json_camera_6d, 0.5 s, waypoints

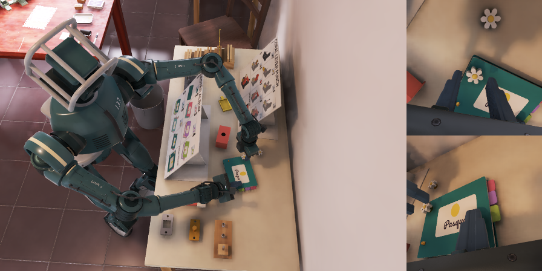R 151 207 1435, 72 -9 69, 28 95 -16, 0. L 185 85 1487, -1 53 85, 42 77 -47, 36. Base. Camera 1354, 2 -53 -85
{"right": {"position": [0.151, 0.207, 1.435], "rotation": [0.638, -0.305, -0.708, 0.276, 0.948, -0.159], "gripper": 0.000}, "left": {"position": [0.185, 0.085, 1.487], "rotation": [0.907, -0.353, 0.232, 0.422, 0.774, -0.472], "gripper": 0.036}, "base": [0.000, 0.000, 0.000]}

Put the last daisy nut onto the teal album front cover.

{"right": {"position": [0.151, 0.210, 1.437], "rotation": [0.643, -0.304, -0.703, 0.273, 0.949, -0.160], "gripper": 0.000}, "left": {"position": [0.214, 0.072, 1.487], "rotation": [0.429, -0.764, 0.483, 0.903, 0.370, -0.217], "gripper": 0.036}, "base": [0.000, 0.000, 0.000]}
